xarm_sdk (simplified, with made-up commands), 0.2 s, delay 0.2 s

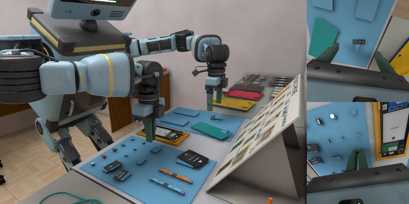R 506 -103 796, 0 0 -100, -1 100 0, 7. L 598 230 821, 0 0 -100, 0 100 0, 100. Base. Camera 854 -558 1098, -56 77 -31, 82 58 -5
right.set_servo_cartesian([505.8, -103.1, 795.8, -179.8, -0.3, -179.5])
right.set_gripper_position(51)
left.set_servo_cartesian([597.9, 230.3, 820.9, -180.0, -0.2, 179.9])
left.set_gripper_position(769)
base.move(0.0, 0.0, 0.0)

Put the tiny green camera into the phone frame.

right.set_servo_cartesian([540.3, -32.1, 791.7, -180.0, -0.1, -179.7])
right.set_gripper_position(32)
left.set_servo_cartesian([597.9, 230.4, 821.3, -179.9, -0.1, 179.9])
